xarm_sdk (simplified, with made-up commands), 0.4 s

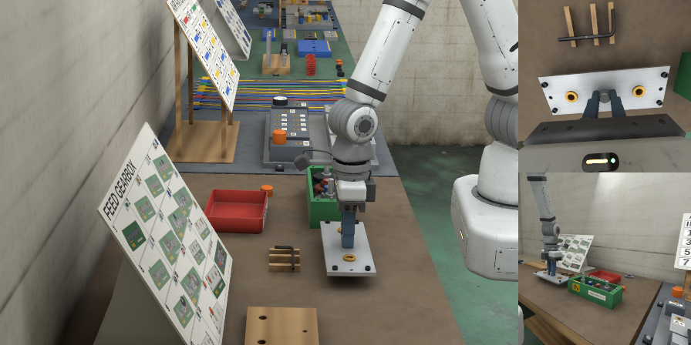R 389 198 47, 0 0 -100, 9 -100 0, 19. Base. Camera 408 1660 672, 9 -94 -33, -99 -10 1
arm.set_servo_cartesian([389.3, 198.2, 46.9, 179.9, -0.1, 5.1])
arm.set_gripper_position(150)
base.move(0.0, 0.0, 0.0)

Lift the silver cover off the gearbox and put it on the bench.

arm.set_servo_cartesian([389.0, 196.9, 21.3, 180.0, -0.1, 5.1])
arm.set_gripper_position(3)
base.move(-0.1, 0.0, 0.0)
